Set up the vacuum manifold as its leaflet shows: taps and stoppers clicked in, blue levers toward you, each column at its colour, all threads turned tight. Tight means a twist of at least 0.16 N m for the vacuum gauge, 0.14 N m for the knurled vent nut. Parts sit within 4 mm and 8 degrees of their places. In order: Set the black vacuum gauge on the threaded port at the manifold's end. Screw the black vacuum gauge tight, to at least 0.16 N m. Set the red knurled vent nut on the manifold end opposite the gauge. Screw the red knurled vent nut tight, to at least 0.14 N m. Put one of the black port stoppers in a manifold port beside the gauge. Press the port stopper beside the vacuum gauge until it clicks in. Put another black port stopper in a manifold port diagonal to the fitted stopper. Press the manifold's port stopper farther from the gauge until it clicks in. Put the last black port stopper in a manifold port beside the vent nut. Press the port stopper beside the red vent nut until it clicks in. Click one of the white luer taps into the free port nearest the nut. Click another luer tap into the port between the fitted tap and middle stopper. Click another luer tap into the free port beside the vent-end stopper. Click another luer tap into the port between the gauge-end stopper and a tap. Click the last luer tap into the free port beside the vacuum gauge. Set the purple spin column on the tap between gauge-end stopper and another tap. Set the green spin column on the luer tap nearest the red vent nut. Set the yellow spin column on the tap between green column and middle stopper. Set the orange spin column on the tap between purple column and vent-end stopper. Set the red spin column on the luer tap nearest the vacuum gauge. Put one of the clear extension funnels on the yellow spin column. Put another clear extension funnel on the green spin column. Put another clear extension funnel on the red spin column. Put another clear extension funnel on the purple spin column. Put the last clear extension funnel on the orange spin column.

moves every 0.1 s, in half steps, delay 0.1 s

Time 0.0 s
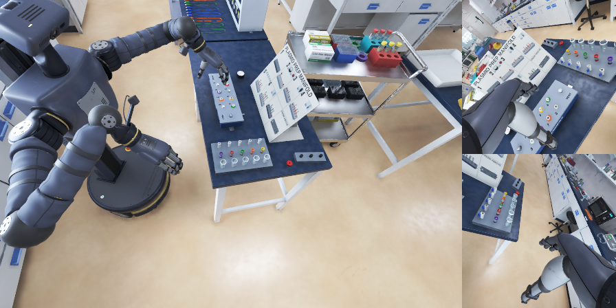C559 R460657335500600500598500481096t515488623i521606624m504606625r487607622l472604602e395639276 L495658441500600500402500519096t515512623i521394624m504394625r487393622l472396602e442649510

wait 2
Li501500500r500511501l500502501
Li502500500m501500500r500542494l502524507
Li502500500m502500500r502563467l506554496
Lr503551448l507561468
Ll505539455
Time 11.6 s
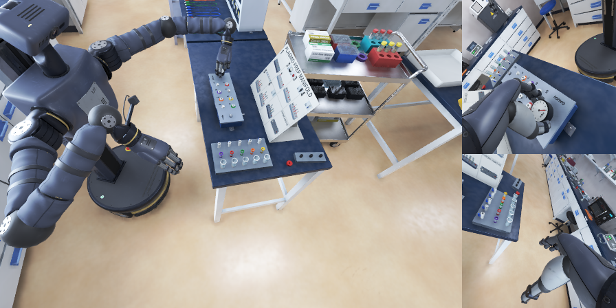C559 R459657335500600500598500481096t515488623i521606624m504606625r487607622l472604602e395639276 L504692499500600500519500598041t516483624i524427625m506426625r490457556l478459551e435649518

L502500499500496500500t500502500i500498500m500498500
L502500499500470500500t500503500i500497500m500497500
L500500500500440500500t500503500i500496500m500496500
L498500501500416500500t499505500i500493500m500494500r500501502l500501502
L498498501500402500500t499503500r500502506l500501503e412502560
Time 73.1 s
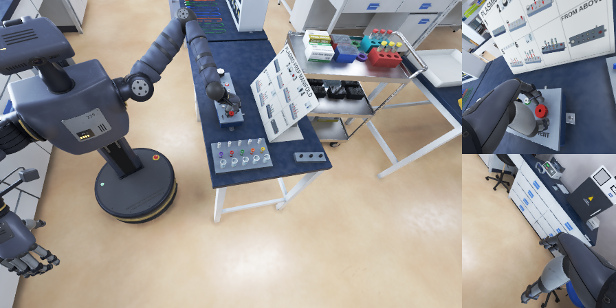C559 R396657269500600500558500419096t515488623i521606624m504606625r487607622l472604602e309639272 L521696427500600500440500420033t516477624i524429626m507429626r490460566l479461559e469618473

hold
hold
L499500498500500500500i500502500m500502500
L499502498t499496501i500507500m500506500
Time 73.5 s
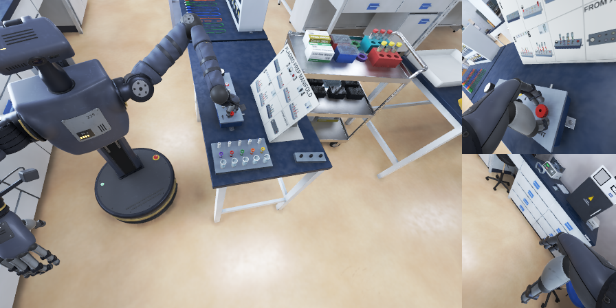C559 R396656270500600500558500419096t515488623i521606624m504606625r487607622l472604602e309639272 L521696427500600501449500414032t516477624i524430626m507429626r490460566l479461559e472620472

Lt499496501
L500502500t500495500i500507500m500506500
Lt500494500i500507500m500506500
Lt500494500i500507500m500506500
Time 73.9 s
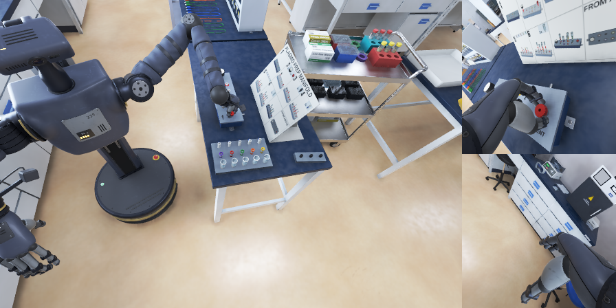C559 R396656270500600500558500419096t515488623i521606624m504606625r487607622l472604602e309639272 L521696427500600501449500414021t515473625i524437626m507436626r490460566l479461559e472620472

L500500500500504500500t500496499i500503499m499502499
L500500500498528501500t501488496i499505497m499505497r500500498l500500498
L499502498498556501500t502481493i498508496m499508495r500500497
L498500501500578500500t502480494i498509497m500509496l501500497
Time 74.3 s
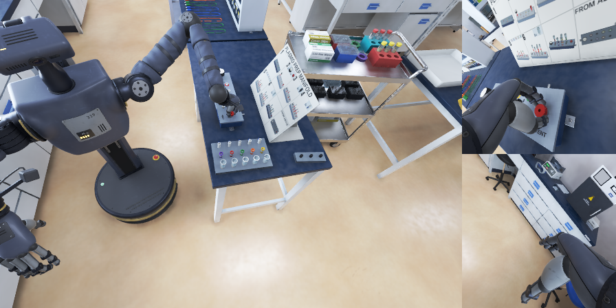C559 R396657269500600500558500419096t515488623i521606624m504606625r487607622l472604602e309639272 L521697427499600500432499427018t515471624i524439625m506437625r490460564l479461558e467617474

L498498501499594498500t501481494i498510497r500500497
L498498501499600498500r500500497l501499498
L498498501500598500500l500500498
L498500501500586500500t500481494r500500497l500500498
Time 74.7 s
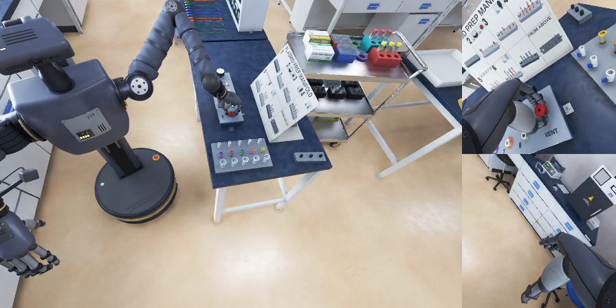C559 R396656270500600500558500419096t515488623i521606624m504606625r487607622l472604602e309639272 L520697427499600500402500480018t516471624i524439626m506437625r490460561l479460556e454613479

L498500501500574500500
L498500501500566500500r500499497l500499498e475468487
L500498503500558500500e486478488
L501498502499552498500e487526523
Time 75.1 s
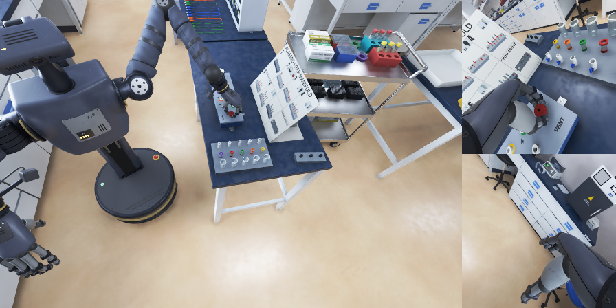C559 R396657270500600500558500419096t515488623i521606624m504606625r487607622l472604602e309639272 L520697427500600501406499533018t516470624i524439626m506437625r491459558l479460553e445609480

L501500502497548500500t500482494m500510496r499499499l500499498e488576553
L500500503498550501500
L501500502501560502500
L501500502501570502500r500499499
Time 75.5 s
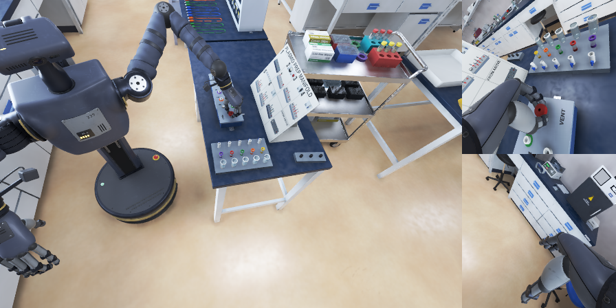C559 R396656270500600500558500419096t515488623i521606624m504606625r487607622l472604602e309639272 L520697427500600500424500565018t516470624i524439626m507437625r490458557l478459551e443620488

L501498502500580500500
L501500502500590500500
L501500502500598500500
L501498502501602502500
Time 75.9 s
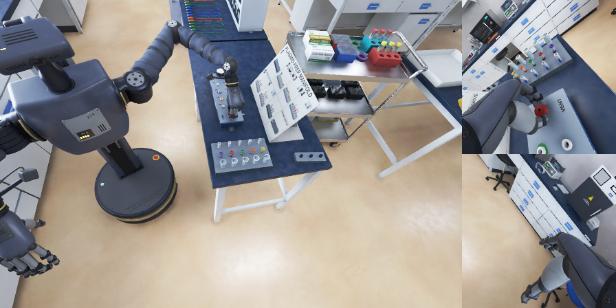C559 R396656270500600500558500419096t515488623i521606624m504606625r487607622l472604602e309639272 L520697427501600500475500597018t516471624i524439626m507437625r490458556l478459551e448640493

L501500502501602502500
L501500502501602502500
L501498502501598502500
L501498502501586502500
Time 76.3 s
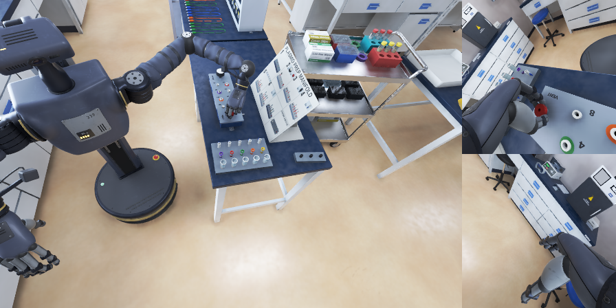C559 R396656270500600500558500419096t515488623i521606624m504606625r487607622l472604602e309639272 L520697427501600500548500588018t516471624i524439626m507437625r490458556l478459551e464647486

L500498500501566502500
L500498500501536502500
hold
hold
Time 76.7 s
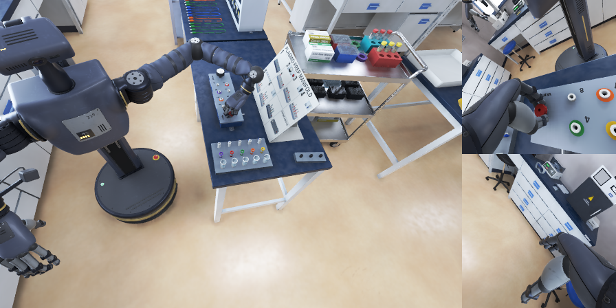C559 R396657270500600500558500419096t515488623i521606624m504606625r487607622l472604602e309639272 L520697428500600499578500563018t516471624i524439626m507437625r490458556l478459551e474649479

hold
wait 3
L500498500500502500500
hold
hold
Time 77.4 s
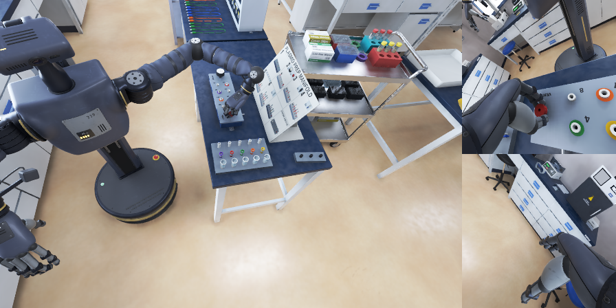C559 R396656270500600500558500419096t515488623i521606624m504606625r487607622l472604602e309639272 L520697428500600499578500563018t516471624i524439626m507437625r490458556l478459551e475649479

L500496500t499488497i499507498m499506498
Lt500497500i500502500m500501500
Lt500501500i500499500m500499500
L500496500500494500500t500502500i500498500m500498500
L499496498500472500500t500503499i499497499m500497499
L499498498502446499500t500505499i499493499m500495499r500500501l500500501
